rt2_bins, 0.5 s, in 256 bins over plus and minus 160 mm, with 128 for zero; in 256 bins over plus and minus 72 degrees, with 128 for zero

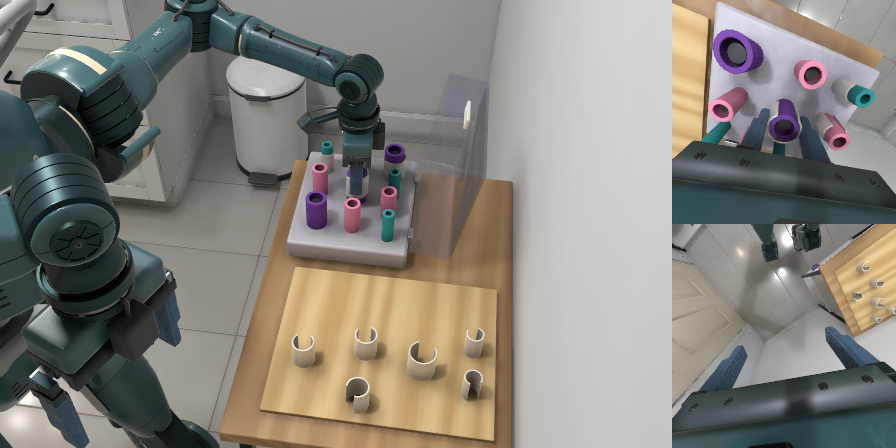R 404 -103 443, 0 0 -100, 0 100 0, 110. L 258 559 91, -1 0 -100, -49 87 0, 41. Base. Camera 765 -342 1040, -36 59 -72, 86 52 0

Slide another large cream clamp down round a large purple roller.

0 128 128 128 128 128 128 0 128 128 114 128 128 128 138 128 128 128
